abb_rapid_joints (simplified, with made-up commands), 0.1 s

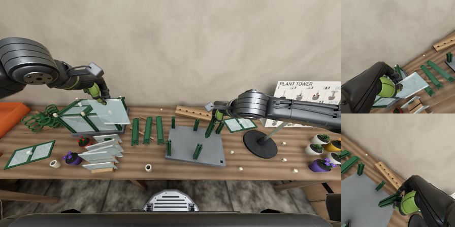R joints 95 62 -98 134 53 -76 79, 424 -202 234, 0 1 -100, 100 -1 0, 6, tips 15 32 124, 16 60 125, 7 45 63, -10 43 56, -22 42 51. L joints 109 69 -87 129 76 -84 61, 421 251 354, 1 0 -100, -100 -1 -1, 0, tips 15 -41 124, 24 -53 126, 5 -54 125, -10 -43 56, -22 -41 51. Torso joints 441. Base. Head 0 49. Camera 101 0 648, 66 0 -75, 0 -100 0
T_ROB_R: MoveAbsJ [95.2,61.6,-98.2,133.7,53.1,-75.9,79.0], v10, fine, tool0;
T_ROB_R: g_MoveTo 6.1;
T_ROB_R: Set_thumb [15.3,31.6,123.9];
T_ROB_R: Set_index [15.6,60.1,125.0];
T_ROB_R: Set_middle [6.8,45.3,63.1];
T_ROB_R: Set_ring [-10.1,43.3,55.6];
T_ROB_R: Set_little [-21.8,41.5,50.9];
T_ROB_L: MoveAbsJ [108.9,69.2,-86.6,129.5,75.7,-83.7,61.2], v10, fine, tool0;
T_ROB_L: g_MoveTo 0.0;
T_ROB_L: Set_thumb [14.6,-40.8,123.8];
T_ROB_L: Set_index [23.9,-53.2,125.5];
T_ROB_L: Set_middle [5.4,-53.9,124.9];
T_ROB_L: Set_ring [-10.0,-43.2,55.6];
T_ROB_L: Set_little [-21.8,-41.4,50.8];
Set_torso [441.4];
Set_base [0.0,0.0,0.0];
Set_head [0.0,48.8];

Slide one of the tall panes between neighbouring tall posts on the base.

T_ROB_R: MoveAbsJ [95.3,62.2,-98.2,134.3,53.0,-75.8,78.9], v30, fine, tool0;
T_ROB_R: g_MoveTo 0.0;
T_ROB_R: Set_thumb [17.7,50.4,117.4];
T_ROB_R: Set_index [18.6,42.0,118.0];
T_ROB_R: Set_middle [6.7,45.3,63.0];
T_ROB_R: Set_ring [-10.2,43.6,55.3];
T_ROB_R: Set_little [-21.4,41.5,50.9];
T_ROB_L: MoveAbsJ [109.2,69.0,-86.4,130.0,75.9,-84.2,61.7], v20, fine, tool0;
T_ROB_L: Set_thumb [17.4,-58.4,116.7];
T_ROB_L: Set_index [21.3,-44.4,122.0];
T_ROB_L: Set_middle [5.6,-46.5,121.3];
T_ROB_L: Set_ring [-10.2,-43.5,55.4];
T_ROB_L: Set_little [-21.4,-41.4,50.8];
Set_base [-5.5,-8.3,0.0];
